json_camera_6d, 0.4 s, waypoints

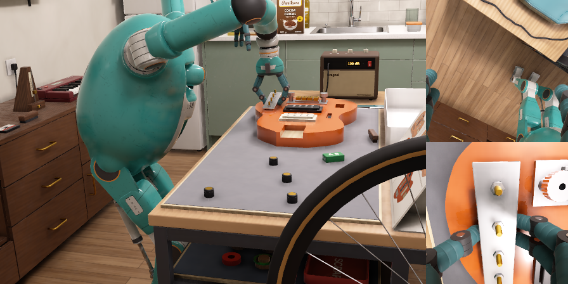R 196 -137 1789, 11 94 33, 96 -2 -27, 31, tips 0 -24 144, 12 24 146, -12 24 146. L 124 -393 2209, 5 96 29, 22 27 -94, 126, tips 0 75 145, 12 -74 147, -12 -74 147. Base. Camera 1324, -4 -96 -29
{"right": {"position": [0.196, -0.137, 1.789], "rotation": [0.251, -0.346, 0.904, 0.961, -0.021, -0.275], "gripper": 0.031, "thumb": [0.000, -0.024, 0.144], "index": [0.012, 0.024, 0.146], "middle": [-0.012, 0.024, 0.146]}, "left": {"position": [0.124, -0.393, 2.209], "rotation": [0.975, -0.106, 0.197, 0.219, 0.271, -0.937], "gripper": 0.126, "thumb": [0.000, 0.075, 0.145], "index": [0.012, -0.074, 0.147], "middle": [-0.012, -0.074, 0.147]}, "base": [0.000, 0.000, 0.000]}

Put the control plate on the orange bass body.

{"right": {"position": [0.195, -0.137, 1.788], "rotation": [0.250, -0.345, 0.905, 0.961, -0.023, -0.274], "gripper": 0.037, "thumb": [0.000, -0.028, 0.144], "index": [0.012, 0.026, 0.145], "middle": [-0.012, 0.025, 0.145]}, "left": {"position": [0.124, -0.394, 2.209], "rotation": [0.975, -0.106, 0.196, 0.218, 0.271, -0.938], "gripper": 0.126, "thumb": [0.000, 0.075, 0.145], "index": [0.012, -0.074, 0.147], "middle": [-0.012, -0.074, 0.147]}, "base": [0.000, 0.000, 0.000]}
